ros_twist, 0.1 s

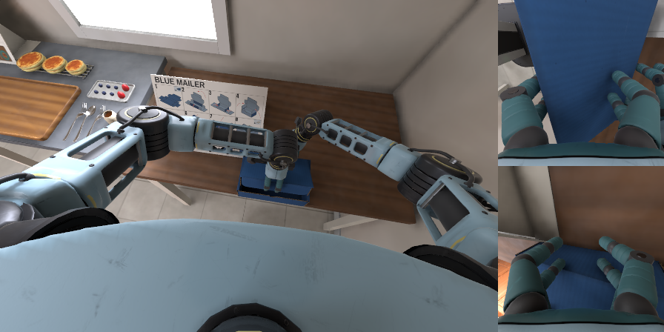R 491 -83 848, 2 38 -93, -6 -92 -38, 49, tips 18 -33 131, 19 33 131, -19 33 132, -19 -33 131. L 357 -54 904, 6 0 -100, 100 -7 6, 84, tips 19 50 131, 19 -50 131, -19 -50 131, -19 50 131. Base. Head 6 66. Camera 112 5 1519, 40 4 -91, 11 -99 0

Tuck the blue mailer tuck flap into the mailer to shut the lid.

right_twist: {linear: {x: 0.000, y: 0.000, z: 0.000}, angular: {x: 0.00, y: 0.00, z: 0.00}}
right_gripper: {position: 0.050}
right_thumb: {thumb_x: 0.000, thumb_y: 0.000, thumb_z: 0.000}
right_index: {index_x: 0.000, index_y: 0.000, index_z: 0.000}
right_middle: {middle_x: 0.000, middle_y: 0.000, middle_z: 0.000}
right_ring: {ring_x: 0.000, ring_y: 0.000, ring_z: 0.000}
left_twist: {linear: {x: 0.004, y: 0.000, z: -0.002}, angular: {x: 0.00, y: 0.00, z: 0.00}}
left_gripper: {position: 0.070}
left_thumb: {thumb_x: 0.000, thumb_y: 0.000, thumb_z: 0.000}
left_index: {index_x: 0.000, index_y: 0.000, index_z: 0.000}
left_middle: {middle_x: 0.000, middle_y: 0.000, middle_z: 0.000}
left_ring: {ring_x: 0.000, ring_y: 0.000, ring_z: 0.000}
cmd_vel: {linear: {x: 0.000, y: 0.000}, angular: {z: 0.00}}
head: {pan: 0.00, tilt: 0.00}
